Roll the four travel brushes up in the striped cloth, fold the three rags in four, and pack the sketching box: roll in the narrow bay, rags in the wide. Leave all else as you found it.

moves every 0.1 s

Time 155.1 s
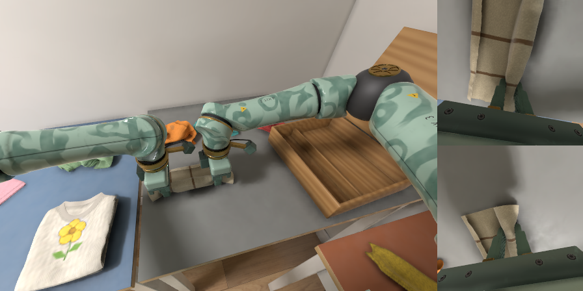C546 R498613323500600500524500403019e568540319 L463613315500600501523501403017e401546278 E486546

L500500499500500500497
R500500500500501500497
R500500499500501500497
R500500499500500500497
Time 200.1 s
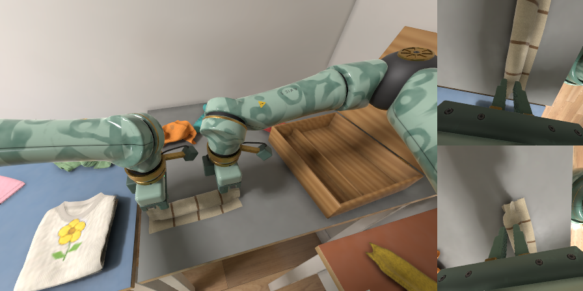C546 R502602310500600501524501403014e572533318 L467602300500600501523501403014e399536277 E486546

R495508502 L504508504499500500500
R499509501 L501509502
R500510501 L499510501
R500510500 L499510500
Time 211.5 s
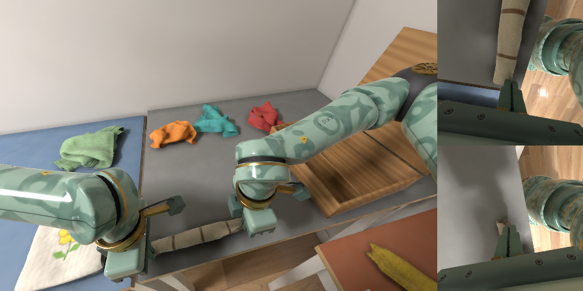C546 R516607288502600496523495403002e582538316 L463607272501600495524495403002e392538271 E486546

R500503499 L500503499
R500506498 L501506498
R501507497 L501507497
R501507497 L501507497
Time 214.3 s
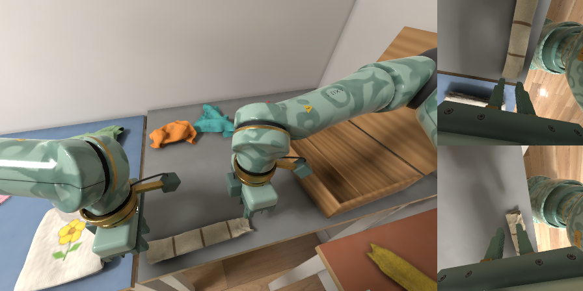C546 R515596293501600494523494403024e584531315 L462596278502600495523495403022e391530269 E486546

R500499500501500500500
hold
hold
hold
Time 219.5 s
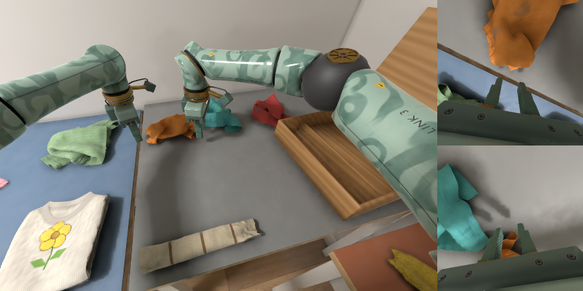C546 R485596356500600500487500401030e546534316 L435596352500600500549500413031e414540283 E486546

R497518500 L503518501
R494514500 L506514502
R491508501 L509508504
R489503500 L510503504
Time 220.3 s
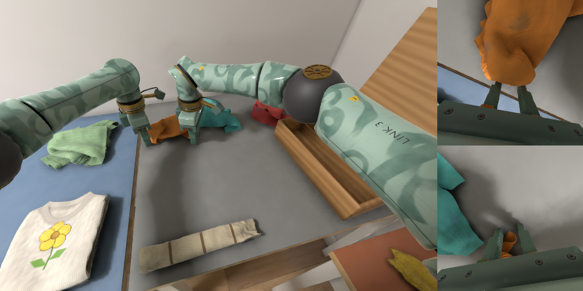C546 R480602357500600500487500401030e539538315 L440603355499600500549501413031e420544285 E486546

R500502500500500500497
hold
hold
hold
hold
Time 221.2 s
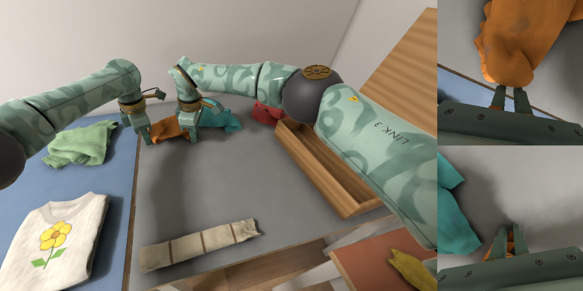C546 R479602357500600501487501401014e539538315 L440603355499600500549501413016e421544285 E486546

hold
hold
R499501500500500500495 L501501501500500500494
hold
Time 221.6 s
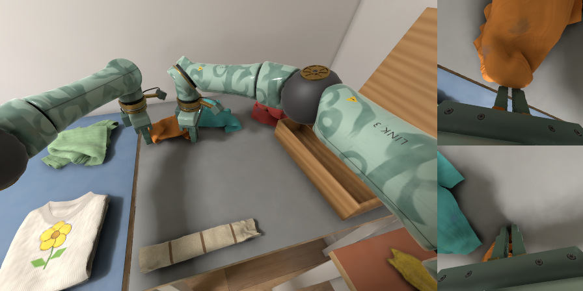C546 R479602357500600500487500401008e538538315 L441603355499600500549501413009e422544285 E486546

R499501500500500500497 L501501501500500500497
hold
R500501500500500500506 L500501500500500500506
hold
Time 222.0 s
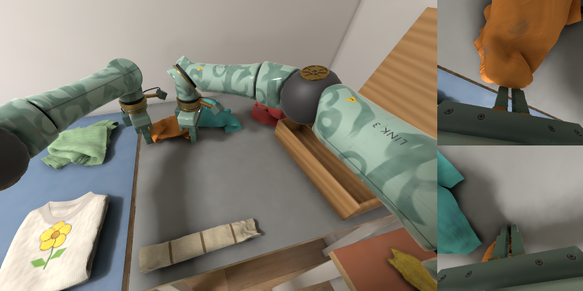C546 R479602357500600500487500401006e538538315 L441603355499600500549500413008e422544285 E486546

L500501500
hold
R500501500500500500495 L500501500500500500495
hold
hold
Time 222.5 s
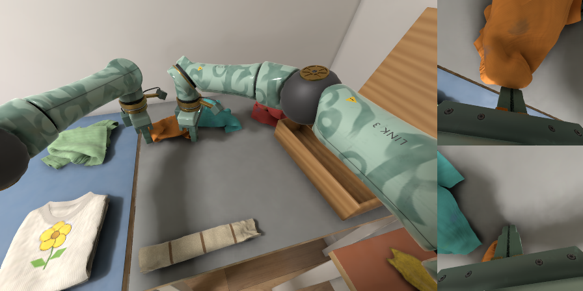C546 R479602357500600500487500401002e538539315 L441603355499600500549501413003e422544285 E486546

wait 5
R502493499 L501493498
R504485498 L502484495
R506476496501497501500 L502475492500502500500
R508473493500494501500 L503472488500504500500
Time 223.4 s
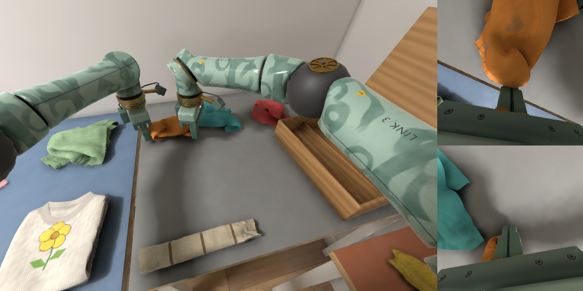C546 R480597356500600501488500401002e541535315 L442597353499600500548501413003e419541284 E486546

R511470492500492500500 L504470485500506500500
R512469492500492499500 L504469483500506500500
R512468492500492500500 L505468482499506499500e485477492
R512468491499492500500 L505468482499505499500e488478493
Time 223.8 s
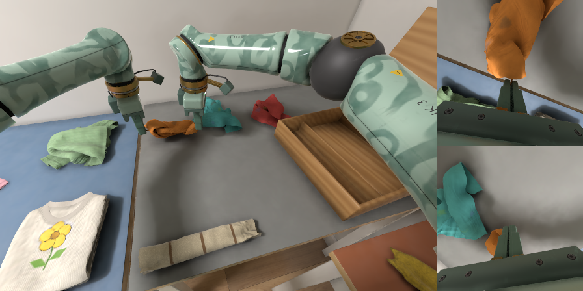C546 R485584353500600501500501400002e548526316 L443585347499600501541501409003e412533282 E486546

R512470490499493500500 L505469482499505500500
R512471490500493500500 L506470483500504500500
R512472489500494500500 L506472483500504500500
R512472489500494500500 L507473483499504500500
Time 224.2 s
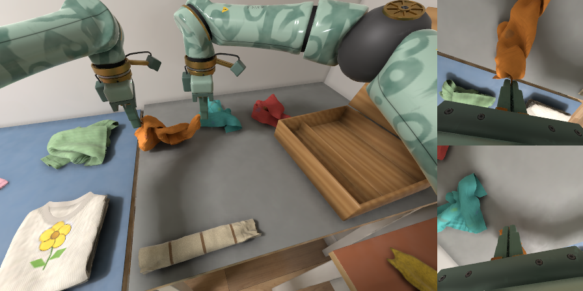C546 R490572349499600501510501400002e555519315 L446572340499600501535501406003e408525278 E486546

R512473488499494499500 L508473483499504500500
R512473488499494499500 L509473483500504500500
R512473488500495500500 L509473483500504500500
R512474487500495500500 L508474483499504500500
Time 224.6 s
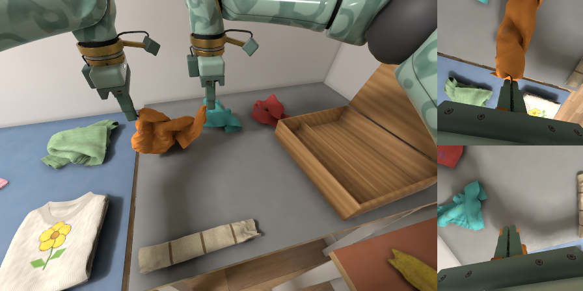C546 R495561344500600500518500402001e561512312 L449561333499600501530501405003e406518276 E486546

R513474486500494500500 L509474483499504500500
R512476487500494500500 L509476484500504500500
R508485491 L506485489
R503495496
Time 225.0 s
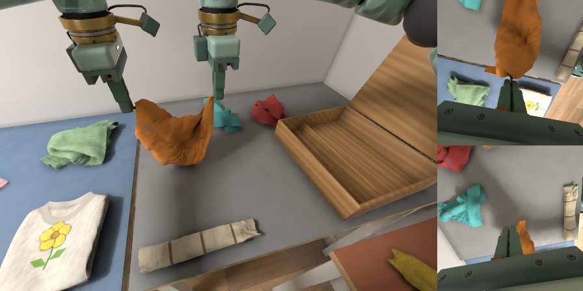C546 R500552339499600501525501403001e566506310 L452552327499600501525501403002e406512273 E486546

L500500500
hold
hold
hold
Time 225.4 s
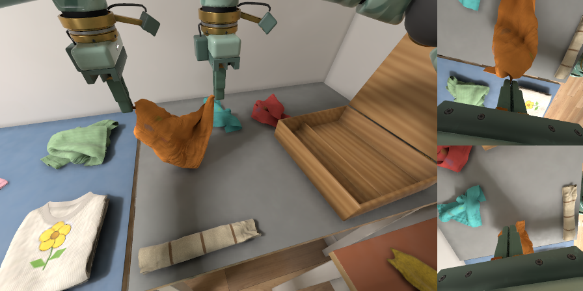C546 R500552339499600500525501403001e566506310 L452552327499600500525501403002e406512273 E486546

hold
hold
R500499499
hold
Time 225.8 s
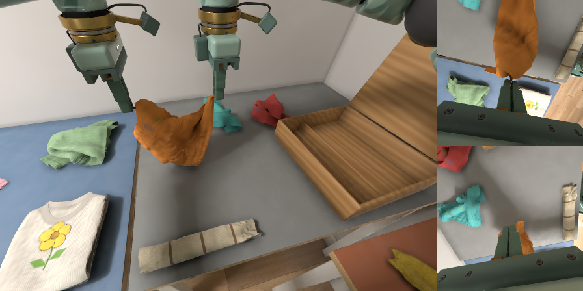C546 R500552339500600500525501403001e566506310 L452552327499600500525501403002e406512273 E486546

hold
hold
hold
hold
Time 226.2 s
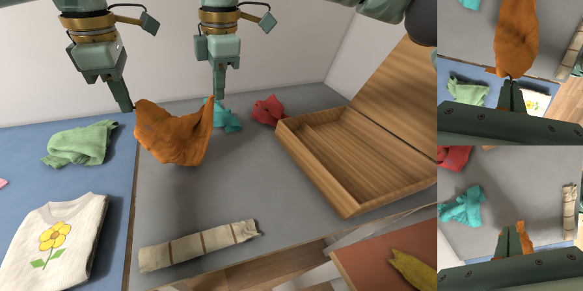C546 R500552339500600500525501403001e566506310 L452552327499600500525501403002e406512273 E486546

hold
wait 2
R500498499 L500498499
R501491499e500493497 L501491498e502490497
R501482498e499485494 L501482498e505482494
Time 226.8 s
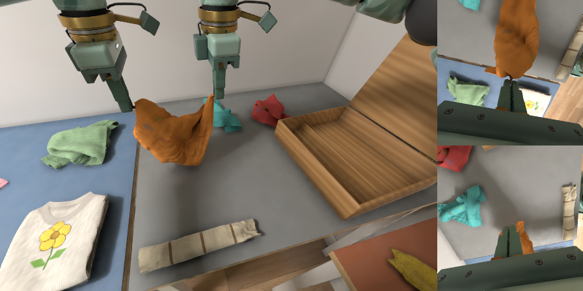C546 R500552339500600500525500403001e566506309 L452552327499600500525500403002e407511273 E486546

R501474497e497478491 L501474497501500500500e506475493
R500472497501499500500e496477491 L501472497e507476493
R500476499e496479492 L500475499e507479494
R500480500e497481493 L500480500e507482496
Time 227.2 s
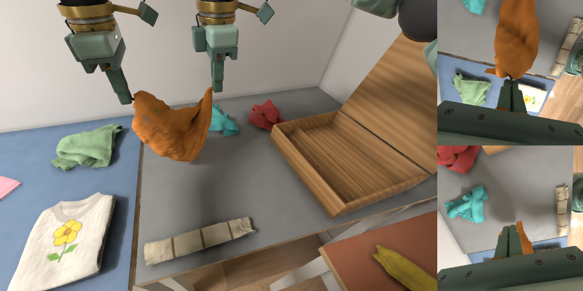C546 R499549343499600501525501403001e563505311 L452549331500600501525501403002e408509274 E486546

R500483500e497483494 L500483500e506484496
R500481500e496481493 L500480500e506482496
R500482500e496482494 L500482500e506484496
R500484500e496483494 L500484500e505485498
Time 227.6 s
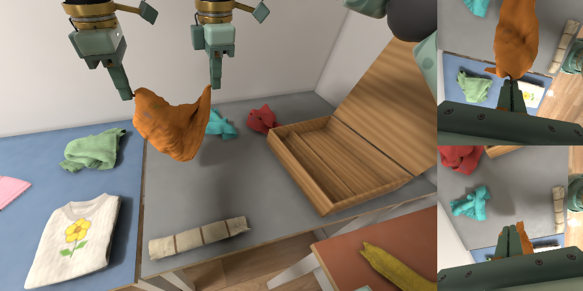C546 R497550347500600501525501403001e561506312 L450550335499600501525501403002e410511277 E486546

R500488501e496485496 L500488501e505488498
R500494501499500500500e497492498 Le503493500
L500499500500500500500
R500501500
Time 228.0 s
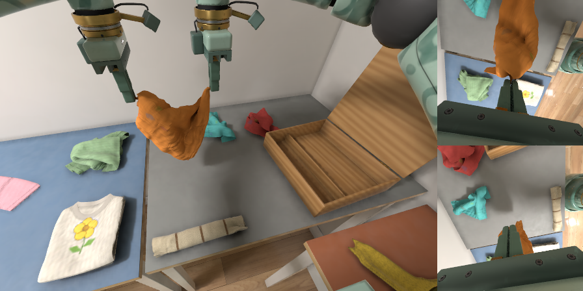C546 R497553351499600500525500403001e559508314 L450553338499600501525501403002e411514279 E486546

hold
hold
L500498499
R504498498 L501498498
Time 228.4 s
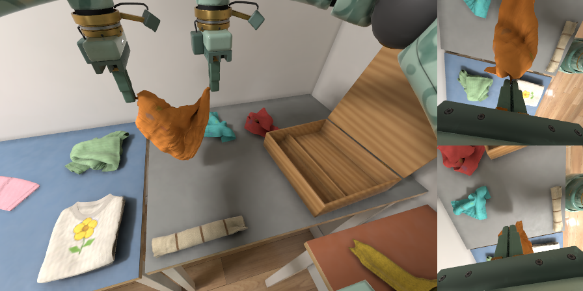C546 R497553350499600500525500403001e559508313 L450553338499600501526501403002e411513279 E486546

R512498497 L505498496
R521496496 L509497492499501500500
R525495495500501500500 L511496491
R525496494 L511495491
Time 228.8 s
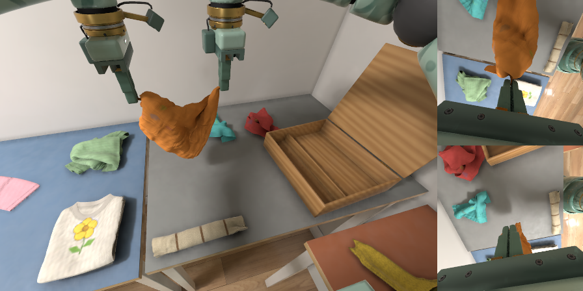C546 R504552349499600500525500403001e566507313 L452552336499600500525500403002e411512279 E486546

R523497494 L510496491500500499500
R520497495 L509497492
R512498497
R504499499500500499500
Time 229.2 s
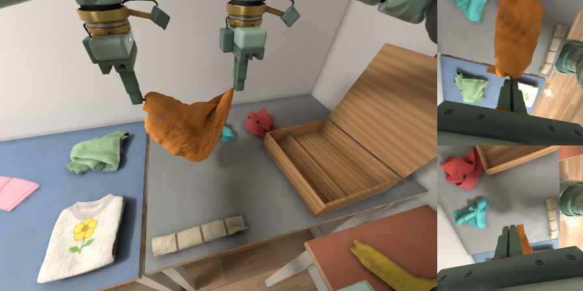C546 R512551348499600500524500403001e574507311 L456551333500600500525500403002e411511278 E486546

hold
hold
hold
hold
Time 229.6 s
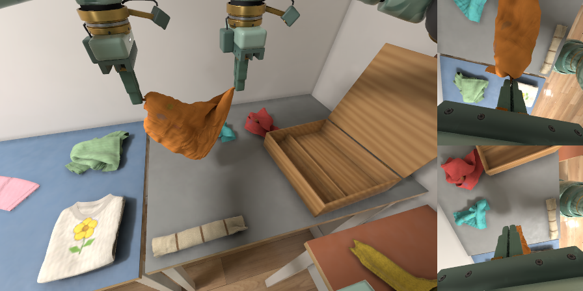C546 R512551348500600500524500403001e574506311 L456551333500600500525500403002e411511278 E486546

L501499499
hold
hold
R500499499
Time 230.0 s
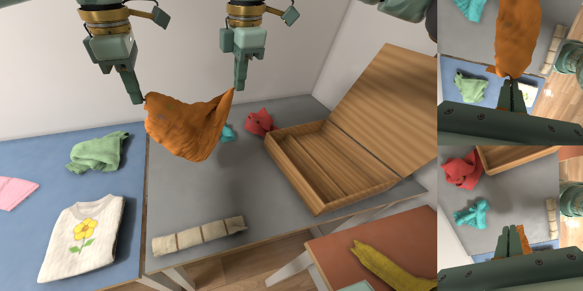C546 R512551348500600500524500403001e574506311 L456551333500600500525500403002e411511278 E486546

L500499499
hold
hold
hold
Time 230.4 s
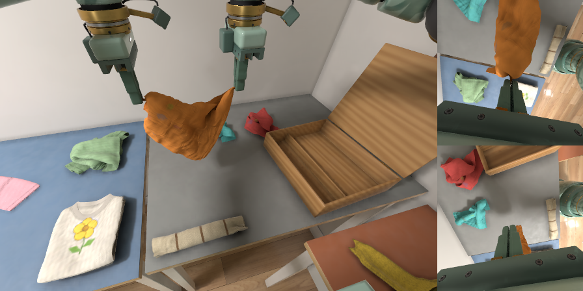C546 R512551348500600500524500403001e574506311 L456551333500600500525500403002e411511278 E486546

hold
R496513498499500504500 L507493500500500498500
R493526497498500507500 L514486500501500496500
R492533497498500509500 L518483501502500494500
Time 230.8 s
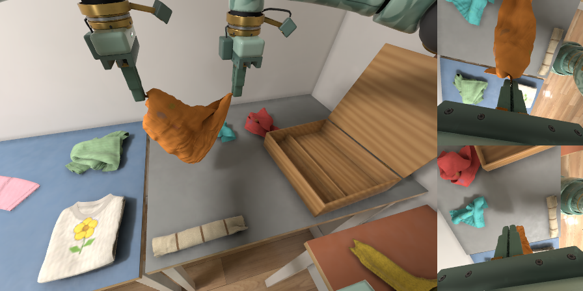C546 R510557347496600499524500403001e576511313 L459549333503600500525499403002e413510278 E486546

R491532497498500509500 L517482501502500494500
R490532496498500509500 L516483500502500494500
R491532496498500509500 L517483500502500494500
R491532497498500509500 L517483501501500494500
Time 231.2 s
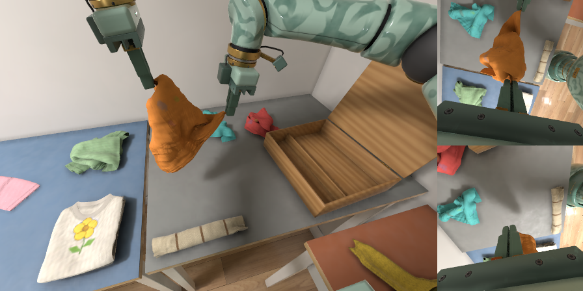C546 R506570346483598496524500403001e580522315 L466542334512599503525500403002e415508278 E486546

R492530497498500509500 L516484501501501494500
R495518498 L510490500
R498507498 L504496499
R499499499500500501500
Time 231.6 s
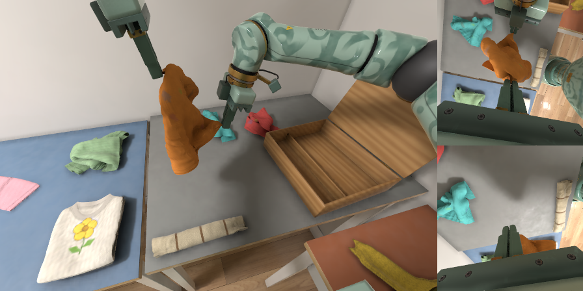C546 R504579345475597494524500403001e582529316 L470537334517599504524500403002e418506279 E486546

hold
R501499500
hold
hold
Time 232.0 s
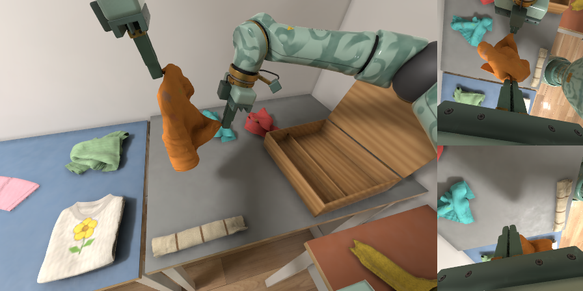C546 R504579345475597494524500403001e583529316 L470538334517599504524499403002e418506279 E486546

L499499499
hold
L499500499
hold
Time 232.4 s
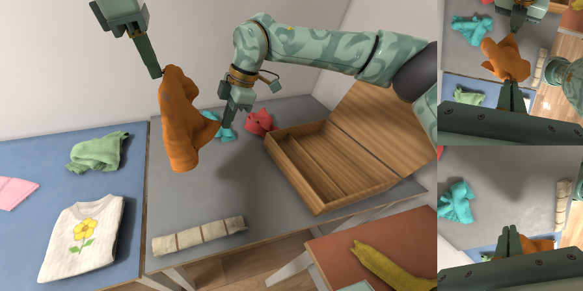C546 R504579345475597494524500403001e583529316 L470538334517599504524500403002e417506279 E486546

hold
hold
hold
hold
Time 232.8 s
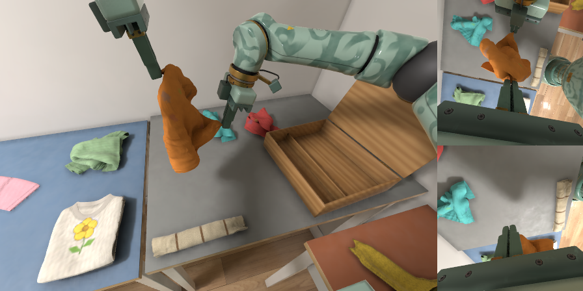C546 R504579345475597494524500403001e583529316 L470538334517599504524499403002e417506279 E486546

hold
hold
hold
hold
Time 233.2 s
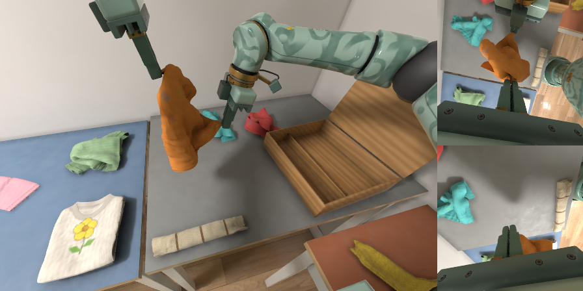C546 R504579345475597494524500403001e583529316 L470538334517599504524499403002e417506279 E486546

hold
hold
hold
hold
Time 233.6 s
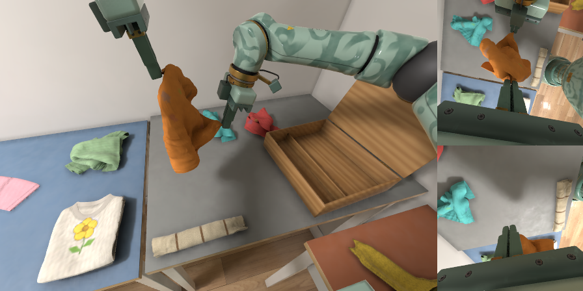C546 R504579345475597494524500403001e583529316 L470538334517599504524500403002e417506279 E486546

hold
hold
hold
hold
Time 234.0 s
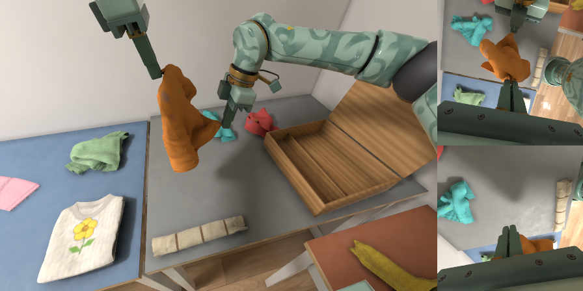C546 R504579345475597494524500403001e583529316 L470538334517599504524500403002e417506279 E486546

hold
hold
R508486500500500499500 L493507497
R516472501501500497500 L485515495
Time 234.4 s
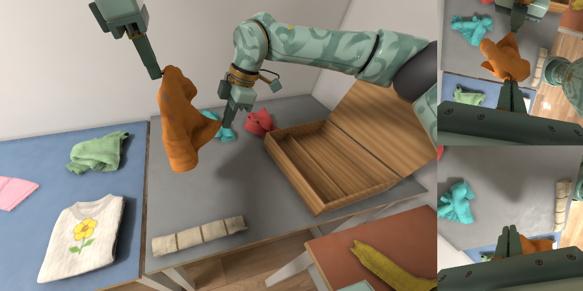C546 R505577345475597494524500403001e583528315 L469539334517599504524500403002e416507278 E486546

R519464502501500497500 L480519494
R519464501501500497500 L480519494
R520465502500500497500 L481520494
R520465502500500496500 L482519494
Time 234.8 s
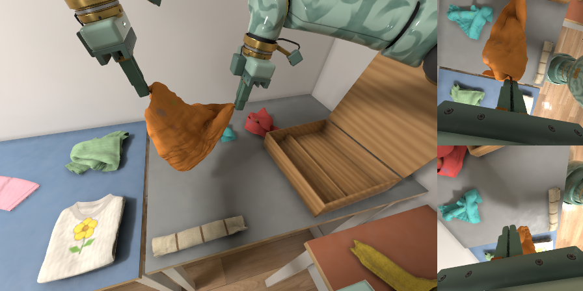C546 R513562346479598495524501403001e587520312 L461547332517599504524500403002e406513276 E486546

R520466501500499496500 L488511496
R518468501501499497500
R512479500
R505492500
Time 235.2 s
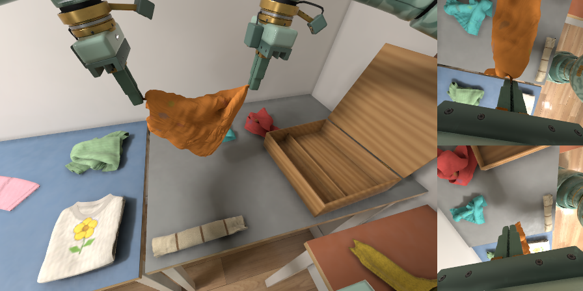C546 R520550347483598496525500403001e588512309 L458550331517599504524500403002e403515276 E486546

hold
hold
hold
hold
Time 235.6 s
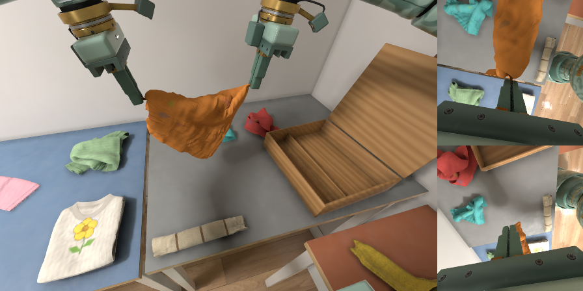C546 R520550347483598496525500403001e588512309 L458550331517599504524500403002e403515276 E486546

hold
hold
L501499499
hold
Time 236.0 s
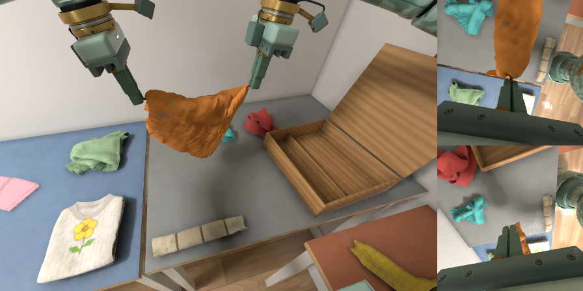C546 R520550347483598496525500403001e588512309 L458550331517599504524500403002e403514275 E486546

hold
hold
hold
hold
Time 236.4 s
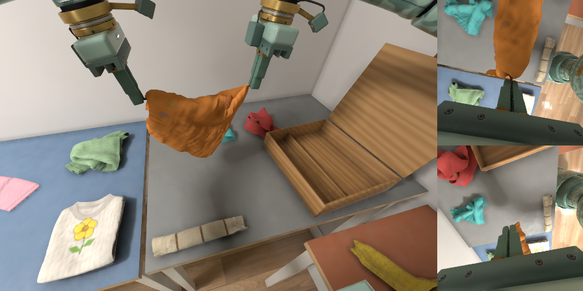C546 R520550347483598496525500403001e588512309 L458550331517599504524500403002e403514276 E486546

hold
hold
hold
hold
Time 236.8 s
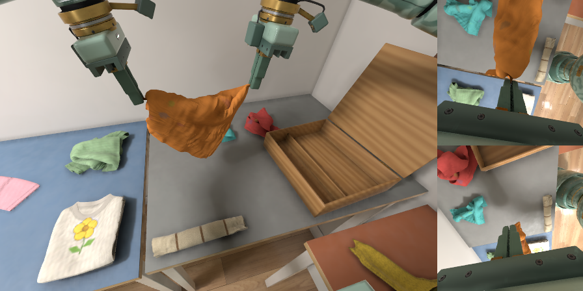C546 R520550347483598496525500403001e588512309 L458550331517599504524500403002e403514276 E486546

hold
hold
hold
hold
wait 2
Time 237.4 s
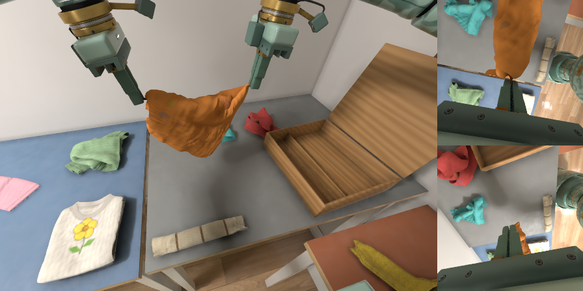C546 R520550347483598496525500403001e588512309 L458550331517599504524500403002e403514276 E486546

R498483499501500495500 L502483500498500509500
R496477497502500491500 L505478499496500517500
R499528489502500493500 L507528491497500515500
R503584483e521540508 L506583484
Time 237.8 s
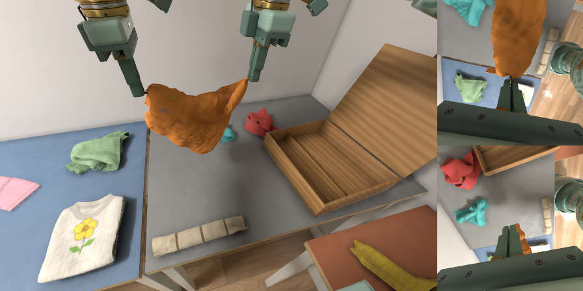C546 R519550346491600498525500403001e584510310 L459550330500600500524500403002e411509278 E486546

R501535495 L500535496
R497438511500500500500 L496438511
R498446503 L499446503
R502544486 L504544486501500500500
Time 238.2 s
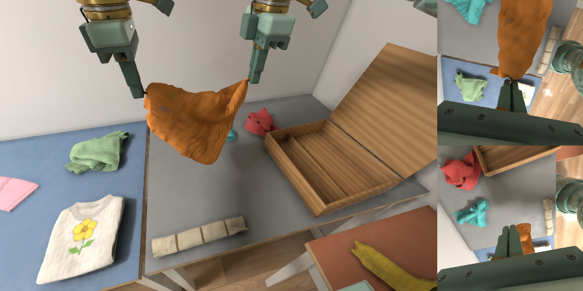C546 R519547346492600499524501403001e584508309 L459547330500600500524500403002e412508278 E486546

R503563492 L503563493
R499476510 L498476510
R497408512 L497408512
R497430501 L499430501
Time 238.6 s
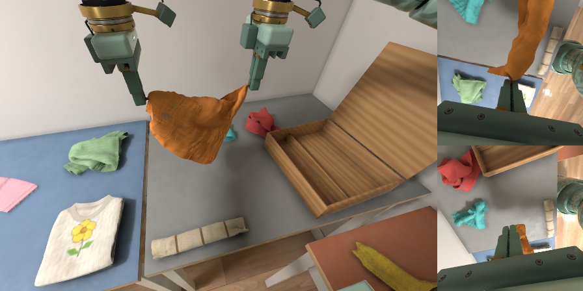C546 R520545346492600498524500403001e584507307 L459545330500600499525499403002e414506276 E486546

R499484500 L500484500
R499527505 L499527505
R499536504 L499537504
R501521498 L500522498
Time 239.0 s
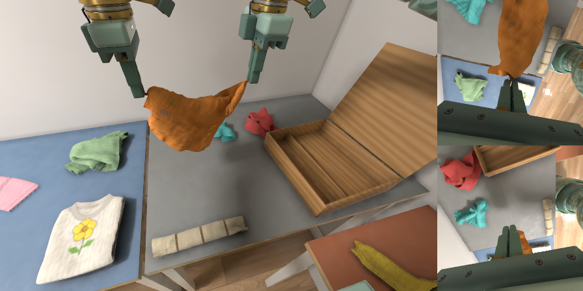C546 R519548347492600498524500403001e583508308 L459548331500600499525499403002e413508277 E486546

R501504496 L501504496
hold
hold
hold
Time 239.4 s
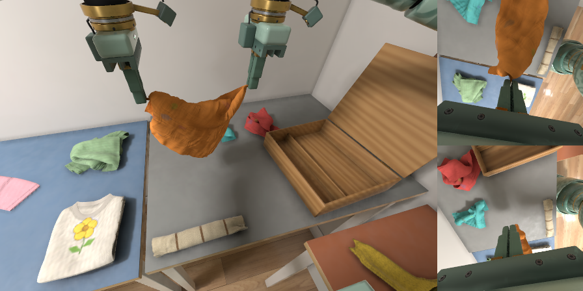C546 R519550347492600498524500403001e584509309 L459550331500600500525500403002e412509278 E486546

hold
L500500499
hold
hold
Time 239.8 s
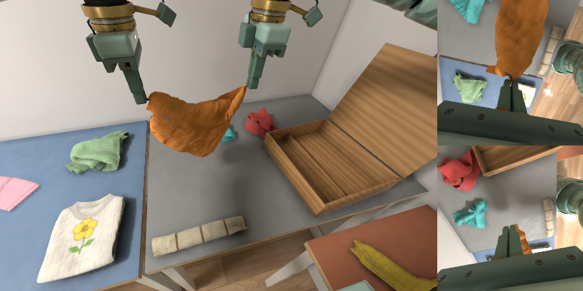C546 R519550347492600498524500403001e584509310 L459550331500600500525500403002e412509278 E486546

hold
hold
hold
hold
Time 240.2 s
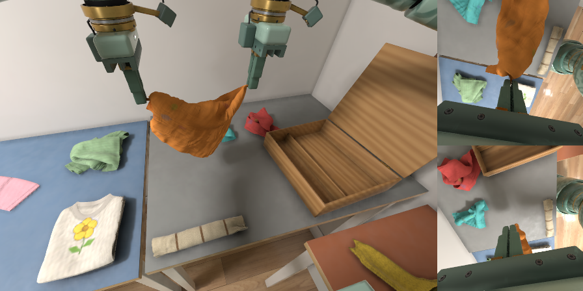C546 R519550347492600498524500403001e584509310 L459550331500600500525500403002e412509278 E486546

hold
hold
hold
hold
